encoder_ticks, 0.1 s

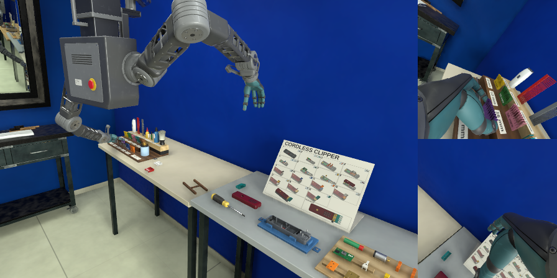R joints 38 126 -49 124 106 -34 8, 392 -509 1340, 0 0 -100, 100 0 0, 96, tips 15 -12 123, 21 106 124, 4 106 125, -13 107 122. L joints -12 22 18 66 -5 4 115, 469 588 937, 90 -24 -37, -19 -97 15, 28, tips 14 -17 125, 15 -76 126, 6 -45 63, -10 -42 56. Torso joints 617. Base. Camera -639 -1023 1534, 78 56 -30, 59 -81 3
2480,3483,1490,3457,3256,1657,2140,96,15,-12,123,21,106,124,4,106,125,-13,107,122,1912,2299,2253,2797,1993,2095,3358,28,14,-17,125,15,-76,126,6,-45,63,-10,-42,56,617,0,0,2048

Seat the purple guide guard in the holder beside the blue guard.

2479,3483,1491,3456,3256,1657,2140,96,15,-12,123,21,106,124,4,106,125,-13,107,122,1916,2299,2253,2791,1992,2098,3357,13,15,-28,123,16,-66,124,6,-44,63,-10,-42,57,617,0,0,2048
